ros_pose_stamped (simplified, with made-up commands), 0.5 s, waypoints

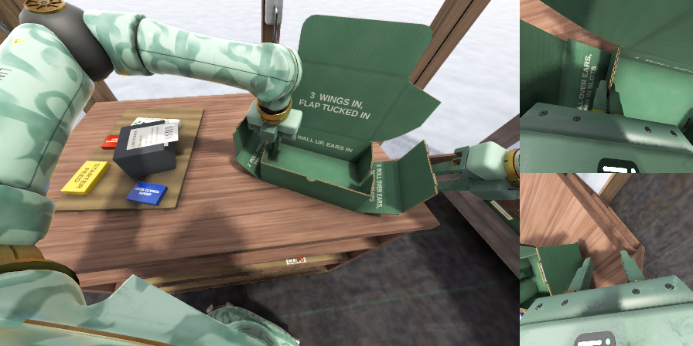R 583 -245 57, 36 32 -88, 1 -94 -34, 50. L 573 118 45, 24 0 -97, -1 -100 -1, 2. Base. Camera 237 27 372, 56 22 -80, 37 -93 0
right_pose: {position: {x: 0.5833, y: -0.2449, z: 0.0574}, orientation: {x: -0.968, y: 0.029, z: -0.182, w: 0.169}}
right_gripper: {position: 0.0497}
left_pose: {position: {x: 0.5733, y: 0.1180, z: 0.0449}, orientation: {x: -0.993, y: 0.004, z: -0.122, w: 0.003}}
left_gripper: {position: 0.0023}
base: {forward: 0.0000, left: 0.0000, turn_left: 0.000}

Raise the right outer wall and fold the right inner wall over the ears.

right_pose: {position: {x: 0.5842, y: -0.1819, z: 0.0539}, orientation: {x: -0.924, y: 0.065, z: -0.178, w: 0.333}}
left_pose: {position: {x: 0.5749, y: 0.1183, z: 0.0384}, orientation: {x: -0.993, y: 0.006, z: -0.115, w: 0.004}}
left_gripper: {position: 0.0000}
base: {forward: 0.0001, left: -0.0001, turn_left: -0.001}
